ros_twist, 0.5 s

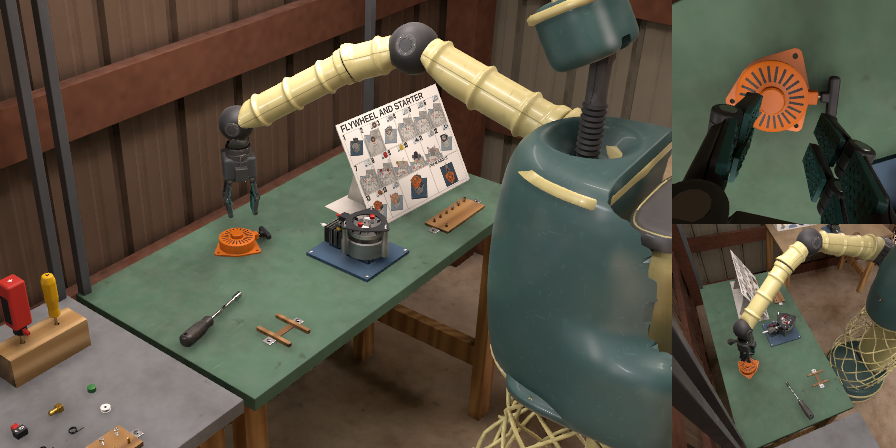R 949 -32 122, -1 0 -100, -63 -78 1, 50. Base. Camera -510 1472 1279, 53 -69 -50, -79 -61 0

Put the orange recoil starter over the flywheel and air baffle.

twist: {linear: {x: 0.024, y: 0.017, z: -0.065}, angular: {x: 0.00, y: 0.02, z: -0.24}}
gripper: {position: 0.050}
cmd_vel: {linear: {x: 0.000, y: 0.000}, angular: {z: 0.000}}
